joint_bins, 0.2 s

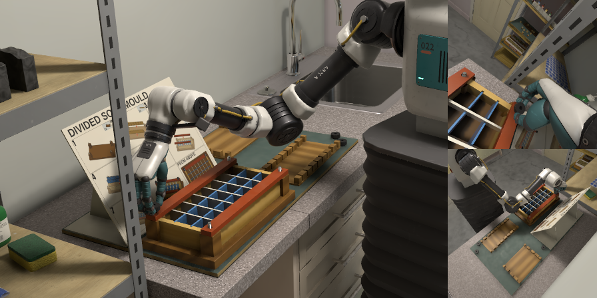R joints 22 36 98 44 -81 -9, 522 -394 113, 0 0 -100, 97 25 0, 20, tips 15 28 124, 24 62 126, 7 64 126, -10 41 61, -21 40 55. Torso joints 451. Base. Camera 1320 733 815, -62 -69 -39, -73 68 -6

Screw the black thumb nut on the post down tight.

128 101 134 55 114 197 13 128 128 128 128 128 128 128 128 128 128 128 128 128 128 128 128 128 128 128
